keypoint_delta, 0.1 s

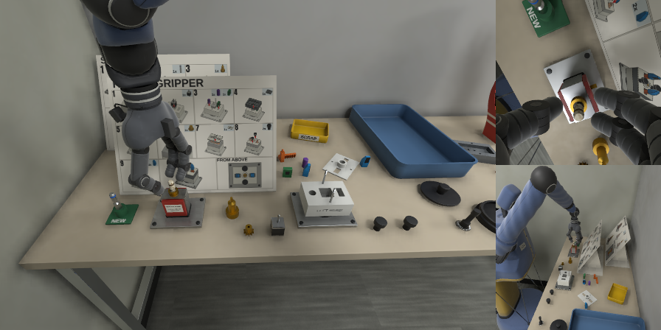R -179 346 371, -1 100 -1, 41 1 91, 32, tips 0 -29 176, 15 26 178, -15 26 178. Camera 461, 0 64 77, 100 0 0

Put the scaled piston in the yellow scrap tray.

R501506499502500505498500496t500503500i500497500m500498500
